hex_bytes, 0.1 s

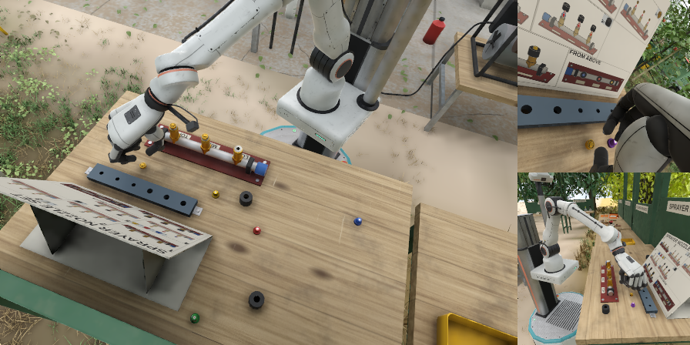R -263 718 507, -8 99 12, -86 0 -51, 12, tips 24 42 154, 25 90 156, 9 62 104, -14 57 93, -30 56 84. Camera 767, 8 83 55, 100 -9 0

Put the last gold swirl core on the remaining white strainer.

7FE80282680387A807EEC8008008008008008008008008008007FF80F800800800
